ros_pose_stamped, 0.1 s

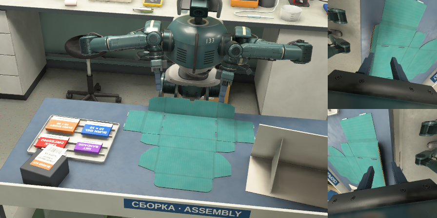R 343 -149 103, 39 15 -91, -91 -6 -40, 45. L 396 122 107, 28 -13 -95, 96 -5 28, 45. Base. Camera 1802 -17 1013, -82 -6 -57, -10 99 3
right_pose: {position: {x: 0.3433, y: -0.1491, z: 0.1030}, orientation: {x: -0.723, y: 0.658, z: -0.096, w: 0.190}}
right_gripper: {position: 0.0452}
left_pose: {position: {x: 0.3964, y: 0.1217, z: 0.1073}, orientation: {x: 0.722, y: 0.675, z: 0.058, w: 0.143}}
left_gripper: {position: 0.0449}
base: {forward: 0.0000, left: 0.0000, turn_left: 0.000}

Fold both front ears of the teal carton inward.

right_pose: {position: {x: 0.3430, y: -0.1514, z: 0.1021}, orientation: {x: -0.687, y: 0.692, z: -0.087, w: 0.201}}
left_pose: {position: {x: 0.3764, y: 0.1442, z: 0.1038}, orientation: {x: 0.721, y: 0.669, z: 0.067, w: 0.164}}
base: {forward: 0.0001, left: 0.0000, turn_left: 0.000}
